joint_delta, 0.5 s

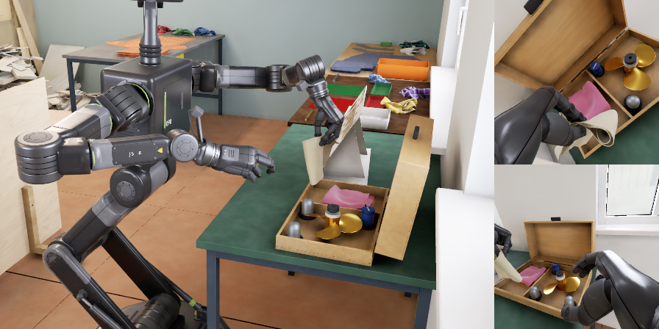R joints 139 95 -140 134 77 -23 56, 401 -220 1041, 18 71 -68, 97 0 26, 60, tips 15 9 124, 24 84 125, 6 84 125, -10 40 66, -21 39 59. L joints 87 37 -69 99 69 -93 49, 509 137 1017, -23 3 -97, -96 14 23, 0, tips 15 -35 126, 24 -49 125, 7 -52 127, -10 -43 56, -22 -42 51. Torso joints 283. Base. Camera 773 -1472 1556, -28 89 -36, 95 31 2

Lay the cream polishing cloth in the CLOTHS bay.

R500500500500500500500499t500500500m500500500r500500500l500500500 L498484497446516500456499t502479493i497508497m499510495r500500500l500500500
